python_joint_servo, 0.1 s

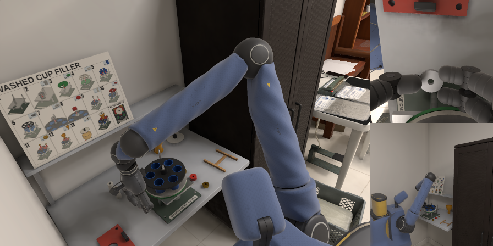R joints 152 8 -112 117 -51 49 -162, 497 123 96, 2 -4 -100, 100 10 1, 19, tips 0 -23 159, 15 18 160, -15 19 160. Torso joints 286. Base. Camera -143 290 838, 71 -45 -54, -58 -81 -10
arm.servo_j([2.660, 0.143, -1.949, 2.041, -0.884, 0.859, -2.828])
arm.gripper.move(0.019)
arm.move_thumb(0.000, -0.023, 0.159)
arm.move_index(0.015, 0.018, 0.160)
arm.move_middle(-0.015, 0.019, 0.160)
torso.move(0.286)
base.move(0.000, 0.000, 0.000)

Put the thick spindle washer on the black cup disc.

arm.servo_j([2.718, 0.163, -1.967, 1.978, -0.946, 0.952, -2.830])
arm.gripper.move(0.004)
arm.move_thumb(0.000, -0.020, 0.157)
arm.move_index(0.015, 0.016, 0.160)
arm.move_middle(-0.015, 0.017, 0.159)
